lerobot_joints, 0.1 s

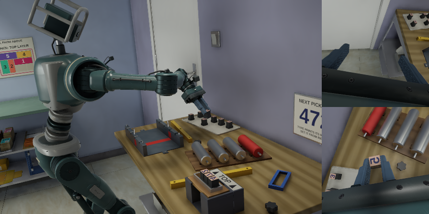R joints 81 50 -89 95 -132 108 120, 514 -396 949, 14 -66 -74, -98 -19 -1, 23. L joints 35 88 -35 124 -97 41 7, 473 303 1027, 66 -39 -64, -50 -86 0, 110. Torso joints 390. Base. Camera -396 -1359 1353, 55 79 -27, 80 -59 -10
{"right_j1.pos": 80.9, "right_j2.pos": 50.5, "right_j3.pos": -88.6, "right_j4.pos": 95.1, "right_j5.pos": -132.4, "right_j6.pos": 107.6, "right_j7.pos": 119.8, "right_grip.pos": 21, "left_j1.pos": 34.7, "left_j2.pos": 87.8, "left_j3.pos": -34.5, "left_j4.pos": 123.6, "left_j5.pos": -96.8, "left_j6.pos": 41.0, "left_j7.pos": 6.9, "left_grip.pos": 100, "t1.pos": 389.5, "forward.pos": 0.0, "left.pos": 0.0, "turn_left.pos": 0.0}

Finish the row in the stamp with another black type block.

{"right_j1.pos": 79.9, "right_j2.pos": 61.6, "right_j3.pos": -87.9, "right_j4.pos": 104.3, "right_j5.pos": -131.9, "right_j6.pos": 109.0, "right_j7.pos": 121.5, "right_grip.pos": 0, "left_j1.pos": 34.7, "left_j2.pos": 87.8, "left_j3.pos": -34.5, "left_j4.pos": 123.6, "left_j5.pos": -96.9, "left_j6.pos": 41.1, "left_j7.pos": 7.0, "left_grip.pos": 100, "t1.pos": 389.5, "forward.pos": 0.0, "left.pos": 0.0, "turn_left.pos": 0.0}
